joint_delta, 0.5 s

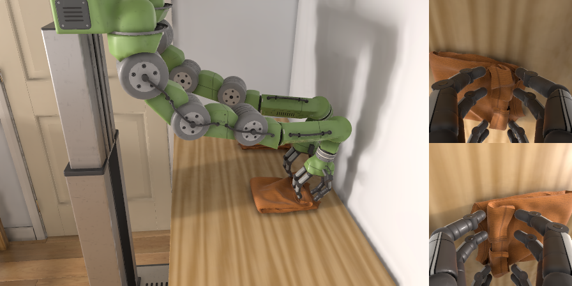R joints -13 39 23 23 145 121 -29, 584 -58 833, -24 6 -97, -97 -1 24, 42, tips 19 -29 146, 18 29 146, -18 29 146, -18 -29 146. L joints -11 38 23 27 49 -124 -124, 585 70 834, -23 -6 -97, 97 1 -23, 43, tips 18 29 146, 18 -29 146, -18 -29 146, -18 29 147. Torso joints 728. Base. Camera 193 -1037 1554, 7 88 -46, 100 -8 0

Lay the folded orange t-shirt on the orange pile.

R493347663595452559476501t500499500i500500500m500501500r500499500 L493355650597523444545499t500500500i500500500m500500500r500500500 B500500500
